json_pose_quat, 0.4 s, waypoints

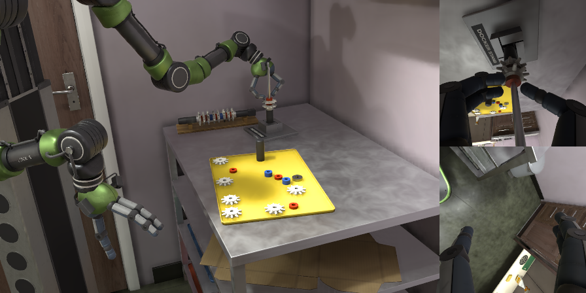R 304 -238 904, 57 -6 -82, 82 -7 57, 126, tips 0 -75 146, 12 74 147, -12 74 147. L 486 650 941, 23 -32 -92, 94 30 13, 22, tips 0 20 128, 12 -19 130, -12 -21 131. Base. Camera 699 -939 1435, -24 89 -39, 97 22 -7
{"right": {"position": [0.304, -0.238, 0.904], "rotation": [0.223, 0.704, 0.643, 0.201], "gripper": 0.126, "thumb": [0.000, -0.075, 0.146], "index": [0.012, 0.074, 0.147], "middle": [-0.012, 0.074, 0.147]}, "left": {"position": [0.486, 0.650, 0.941], "rotation": [0.191, 0.587, 0.784, -0.063], "gripper": 0.022, "thumb": [0.000, 0.020, 0.128], "index": [0.012, -0.019, 0.130], "middle": [-0.012, -0.021, 0.131]}, "base": [0.000, 0.000, 0.000]}

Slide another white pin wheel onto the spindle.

{"right": {"rotation": [0.223, 0.702, 0.647, 0.197]}, "left": {"position": [0.485, 0.651, 0.950], "rotation": [0.187, 0.586, 0.786, -0.061], "gripper": 0.029, "thumb": [0.000, 0.023, 0.129], "index": [0.012, -0.023, 0.130], "middle": [-0.012, -0.023, 0.131]}}
